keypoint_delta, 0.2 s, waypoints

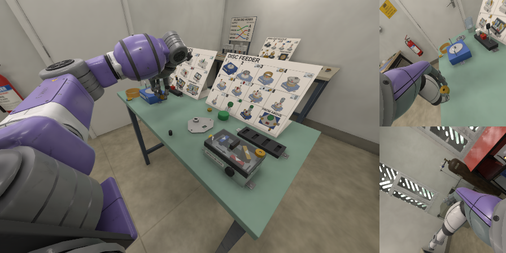R 453 -121 -91, 55 -5 83, 83 11 -55, 96, tips 15 -12 123, 21 106 124, 4 106 125, -13 107 122. L -124 246 553, 0 100 0, 81 0 -59, 18, tips 16 -30 124, 24 -64 126, 6 -63 125, -10 -43 56. Base. Head 49 37. Camera 375, 0 61 79, 100 0 0

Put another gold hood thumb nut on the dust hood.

R500500500499500499500500500 L532501477488499509511499491t502486496i499508498m500505498r500501501 B500500500
